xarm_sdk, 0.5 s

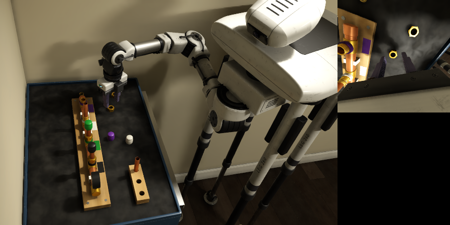R 524 -339 45, 0 0 -100, -96 -26 0, 43. Base. Camera 975 502 923, -49 -54 -69, -82 55 15
arm.set_servo_cartesian([524.2, -338.9, 45.4, -179.9, 0.0, -74.7])
arm.set_gripper_position(335)
base.move(0.0, 0.0, 0.0)

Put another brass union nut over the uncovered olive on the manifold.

arm.set_servo_cartesian([526.6, -336.7, 15.1, -179.9, 0.0, -75.2])
